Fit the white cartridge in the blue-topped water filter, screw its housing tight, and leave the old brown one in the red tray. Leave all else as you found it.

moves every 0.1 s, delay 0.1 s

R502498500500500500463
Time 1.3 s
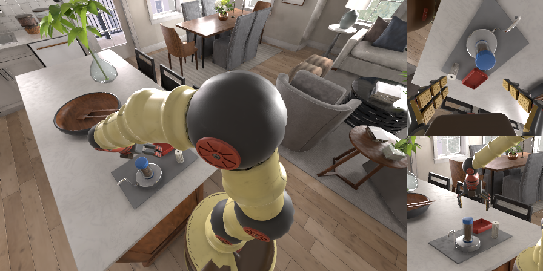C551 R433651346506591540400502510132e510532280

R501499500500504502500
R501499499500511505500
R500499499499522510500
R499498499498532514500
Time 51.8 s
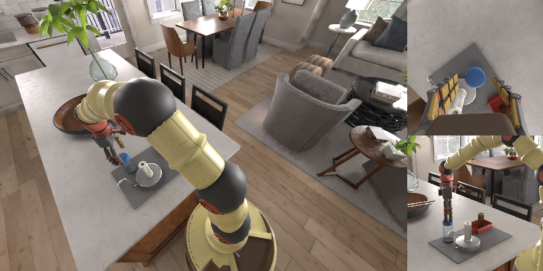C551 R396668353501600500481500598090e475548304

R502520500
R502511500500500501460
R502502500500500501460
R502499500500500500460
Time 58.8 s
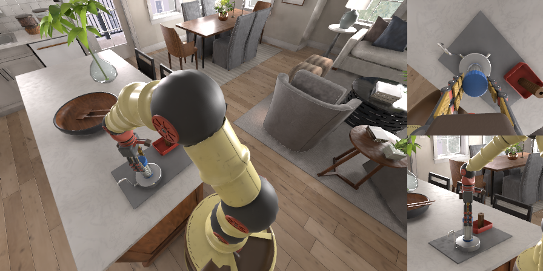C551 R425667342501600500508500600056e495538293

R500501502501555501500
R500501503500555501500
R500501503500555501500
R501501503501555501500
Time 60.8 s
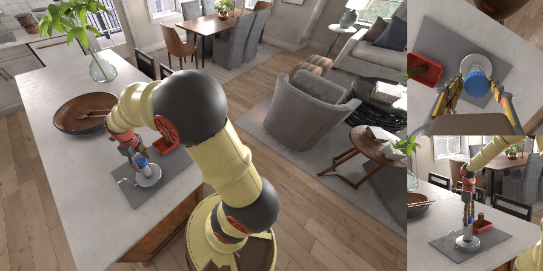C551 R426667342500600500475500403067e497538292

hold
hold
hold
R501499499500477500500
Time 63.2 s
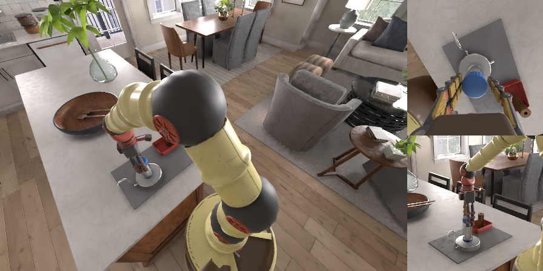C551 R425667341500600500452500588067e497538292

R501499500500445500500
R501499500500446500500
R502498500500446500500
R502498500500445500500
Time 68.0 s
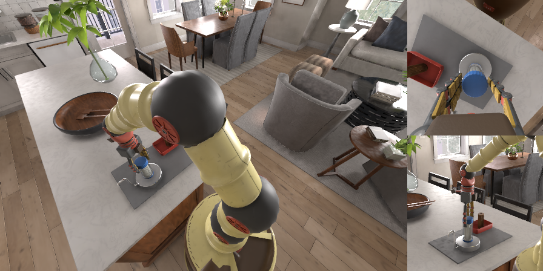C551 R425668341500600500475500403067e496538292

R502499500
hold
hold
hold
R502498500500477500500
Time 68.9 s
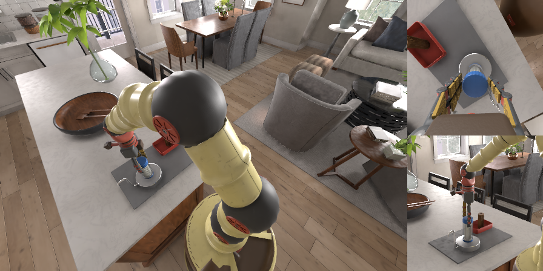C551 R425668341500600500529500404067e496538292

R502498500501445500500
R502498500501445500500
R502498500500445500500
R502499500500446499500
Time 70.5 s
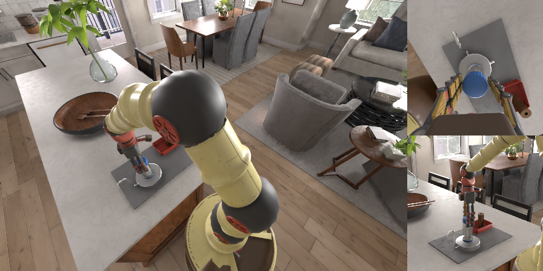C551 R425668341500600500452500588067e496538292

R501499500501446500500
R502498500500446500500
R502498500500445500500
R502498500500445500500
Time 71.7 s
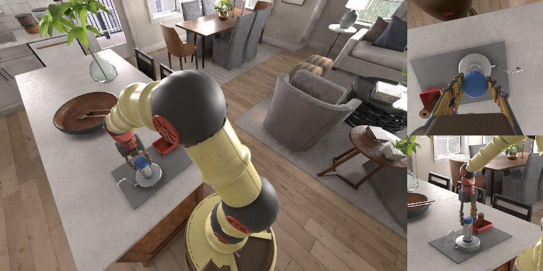C551 R425668341500600500419500442057e496538292

R501499500501500500490
R501499500501500500490
R501499500500504500500
R501499500500524500500
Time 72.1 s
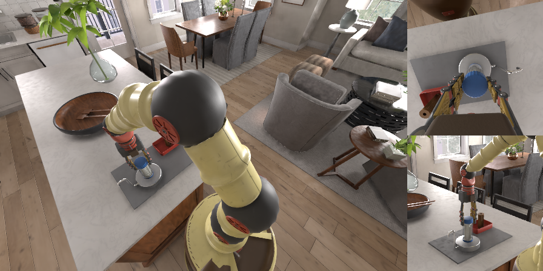C551 R425668341500600500419500442056e496538292

R501499500500544500500
R501499500500553501500
R501499500500555501500
R501499500500555501500
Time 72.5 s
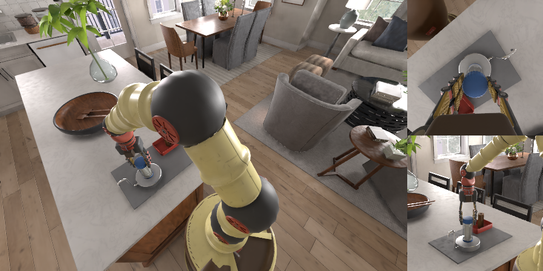C551 R425668341500600501400501493056e496538292

R501499500500555501500
R501499500500555501500
R501499500500555501500
R501499500500555502500
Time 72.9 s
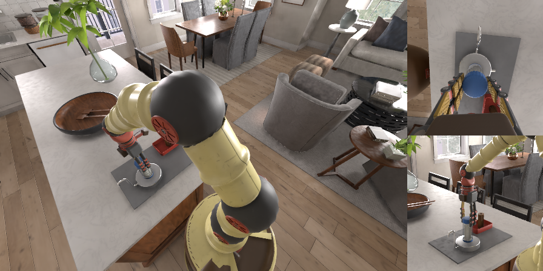C551 R425668341501600501428500570056e496538292

R501499500500555502500
R501499500500555501500
R501499500500555501500
R501499500501554501500
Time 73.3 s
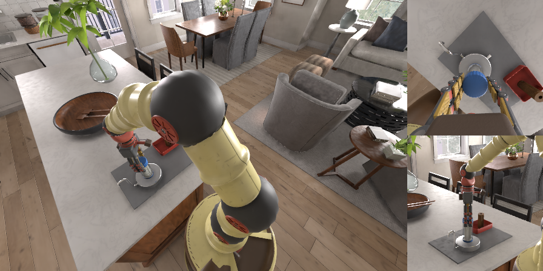C551 R425668342501600500504500600056e496538292

R501499500501554501500
R501499500501555501500
R501499500501555501500
R501499500500555501500
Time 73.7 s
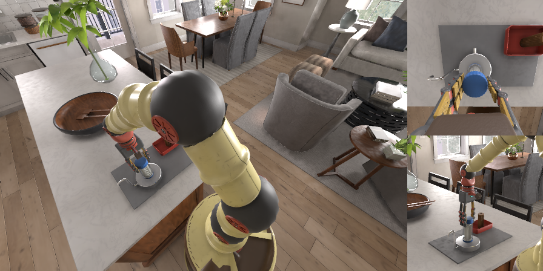C551 R425668341501600500576499564056e496538292

R501499500500555501500
R501499500500555501500
R501499500500555501500
R501499500500555501500
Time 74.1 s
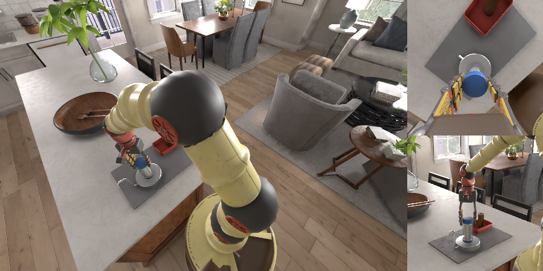C551 R425668341501600500599499486056e496538292

R501499500500554501500
R501499500501554501500
R501499500501555501500
R501499500501555501500
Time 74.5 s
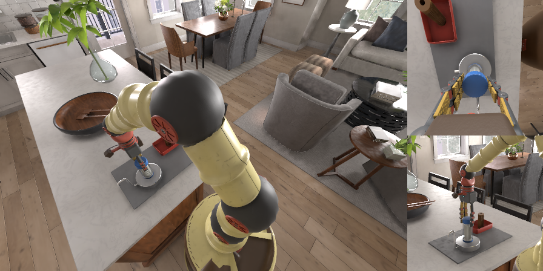C551 R425668341501600500557499418056e496538292

R501499500501552501511
R501499500501540501500
R501499500501525501500
R502499500501512501500
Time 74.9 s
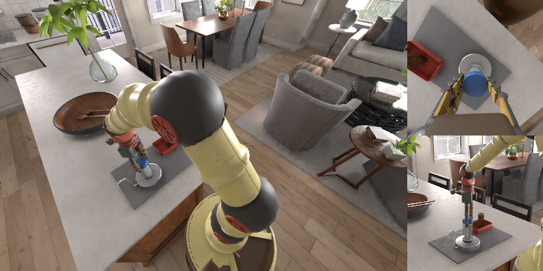C551 R425668341501600500486500401057e496538292

R502498500
hold
hold
hold
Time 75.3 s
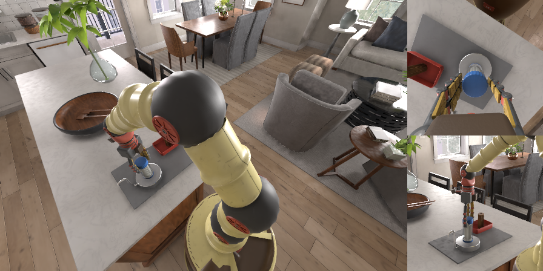C551 R425668341500600501475501403067e496538292

hold
R502499500500477500500
R502499500500454500500
R502498500500446500500
R501498500500445499500
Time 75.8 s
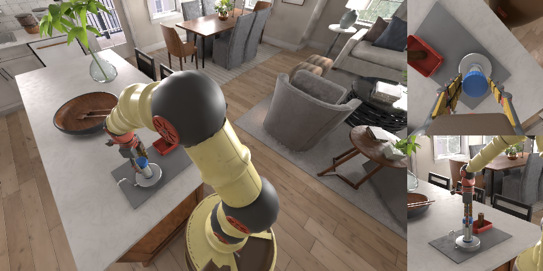C551 R425668341500600500509500400067e496538292

R501498500501445499500
R501499500500445500500
R502498500500445500500
R502498501500445500500
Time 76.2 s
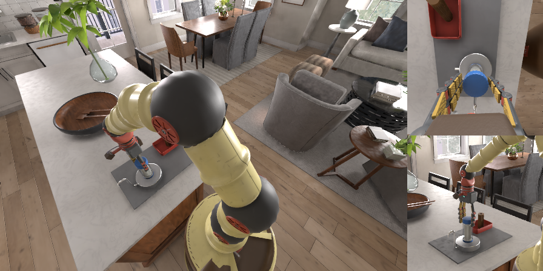C551 R425668341500600501580500440067e496538292

R502498500500446500500
R502499500500446500500
R501499500500445500500
R501499500501445500500
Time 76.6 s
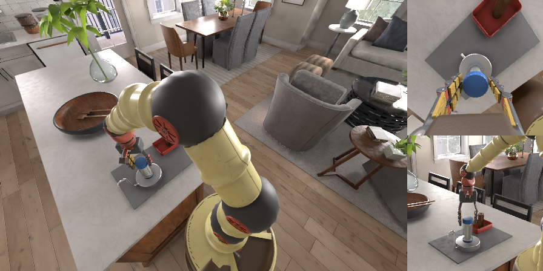C551 R425668341500600500598500519067e496538292

R502498500501445500500
R502498500500446499500
R502498500500446499500
R501499500500447500478
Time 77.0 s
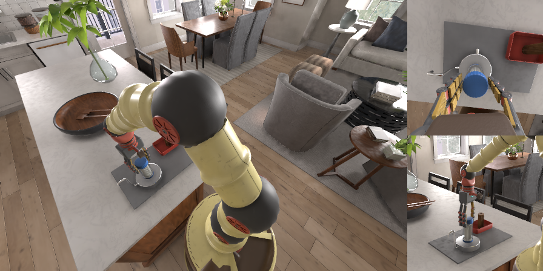C551 R425668341500600500551499586067e496538292

R501499500500458500500
R502499500501472500500
R502498500501486500500
R502498500500495500500
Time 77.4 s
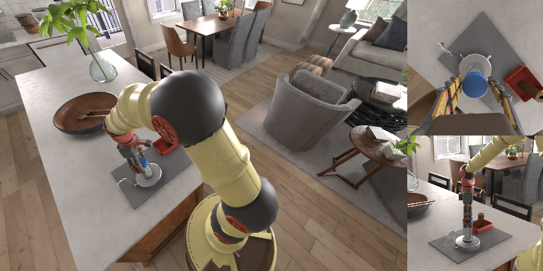C551 R425668341500600501490499600067e496538292

hold
R501499501500500500460
R501499500500501500490
R501499500500501501490
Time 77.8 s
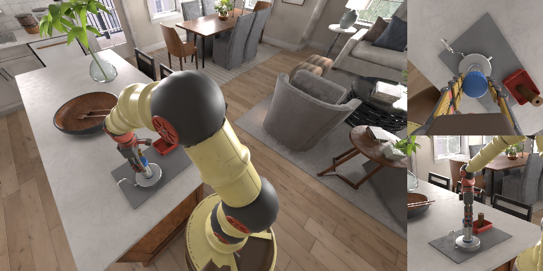C551 R425668342501600501486499599057e496538292

R501499500500500501490
R501499500500504500500
R501499500500523500500
R501499500500543501500
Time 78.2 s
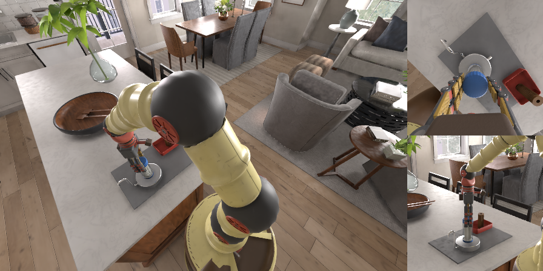C551 R425668341500600501489499599056e496538292

R501499500500552501500
R501499500500554501500
R501499500500554501500
R501499500500554501500
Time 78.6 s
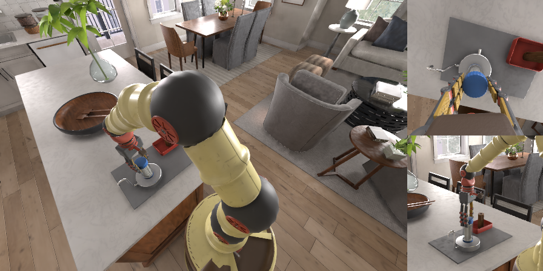C551 R425668341501600501558499582056e496538292

R501500500500554501500
R501500500500554501500
R501501500500554502500
R501502500500554502500
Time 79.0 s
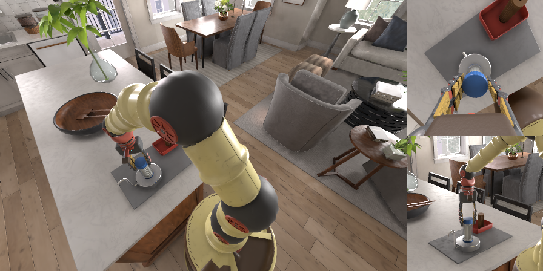C551 R425668342501600501599499513056e495538293

R501503500500554502500
R501504500500554502500
R501504500500554502500
R501505500500553502500
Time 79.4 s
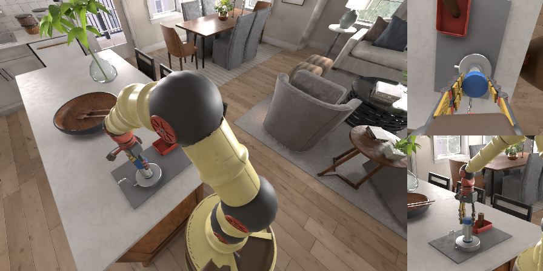C551 R425668342501600500577499436056e495539293

R501505500500547501500
R501505500500539501500
R501505500501530501500
R501505500501522501500
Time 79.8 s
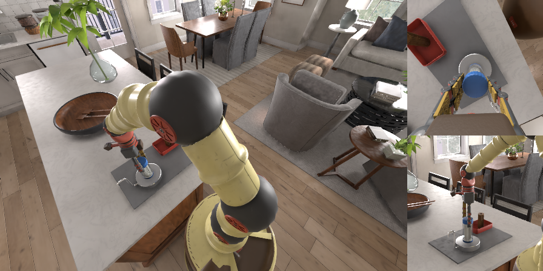C551 R424669342501600500518500402056e494539293

R500505500500516501500
R501505500499513500500
R502504500
hold
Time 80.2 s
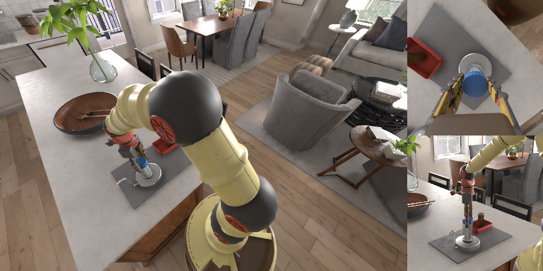C551 R424669342501600500494500400057e494539293

R501503500501502501500
hold
hold
R501503500500508500500
R501503500500514500500
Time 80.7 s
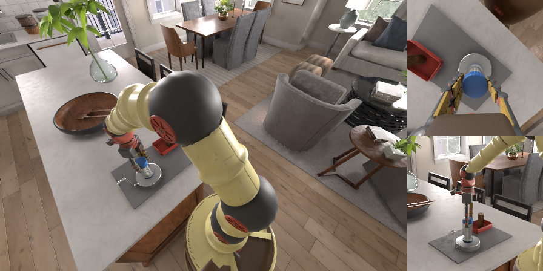C551 R424669342500600500492500400056e494539293

R502503500500511501500
hold
hold
R502499500501502500510
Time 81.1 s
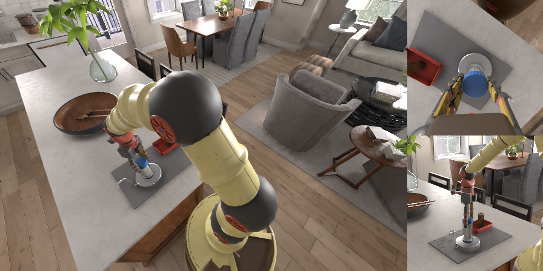C551 R424669342500600500480500402056e495539293

R503496500501502500514
R503495500
hold
hold
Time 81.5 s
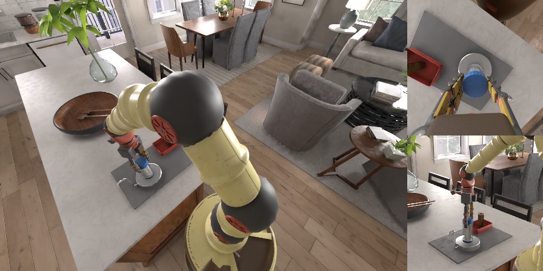C551 R425669341500600500480500402057e496538292

hold
hold
R500498500500500500540
R501492500500500500540
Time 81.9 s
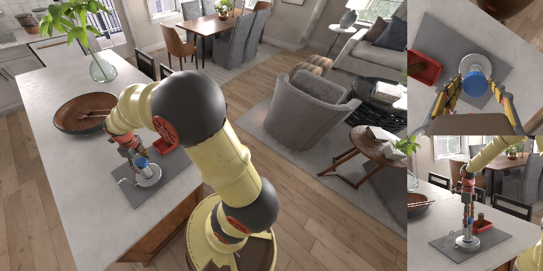C551 R425668342500600501478501402070e496538292

R502482500500500500540
R503469500500500501540
R505460498501500502540
R510459494504500506535
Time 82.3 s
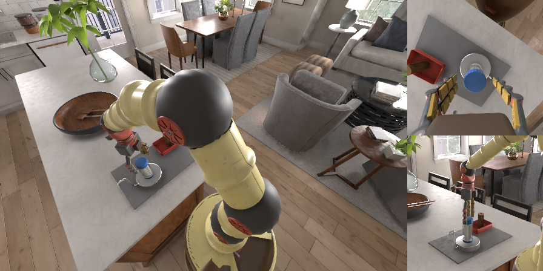C551 R425661341500600501478501402097e500536290

R516464489507500510500
R521472487508500513500
R521479487508500513500
R517485490507500511500
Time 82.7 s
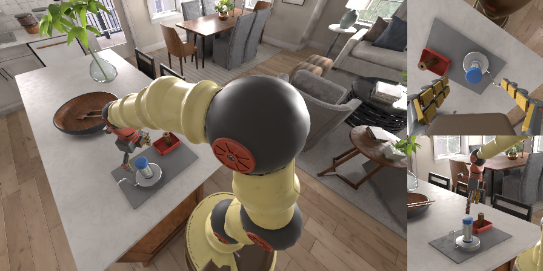C551 R431646337486598510478507403132e519532277

R512489493506500508500
R508493496504500505500
R505495497501500503500
hold
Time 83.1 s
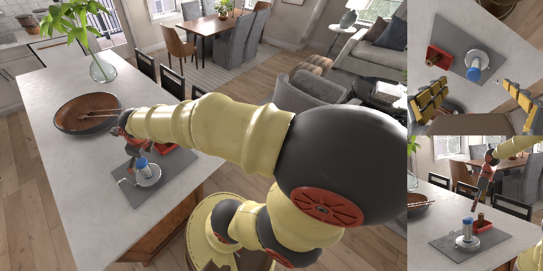C551 R435641334473594519477513404132e533533267

hold
hold
hold
hold
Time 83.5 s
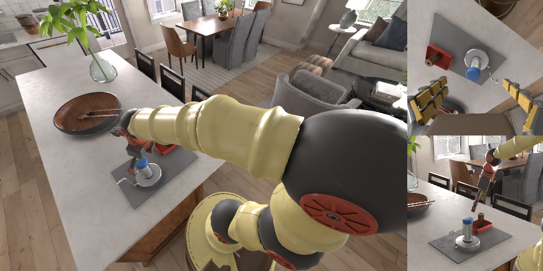C551 R436641334472594519477512404132e534533266

hold
hold
hold
hold
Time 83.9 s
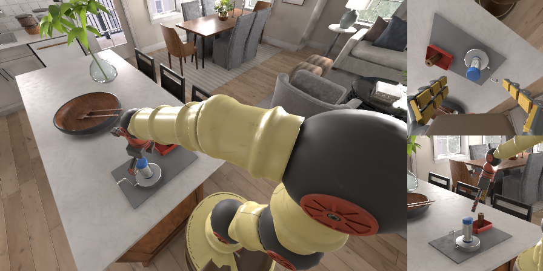C551 R436641334472594519477512404132e534533266

hold
hold
hold
hold
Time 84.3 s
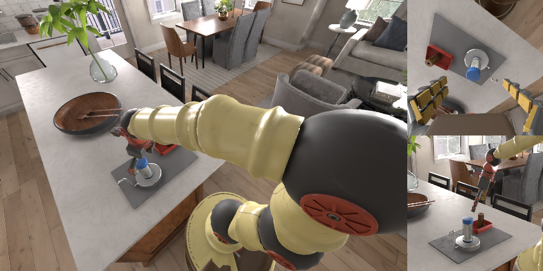C551 R436641334472594519477512404132e534533266

done
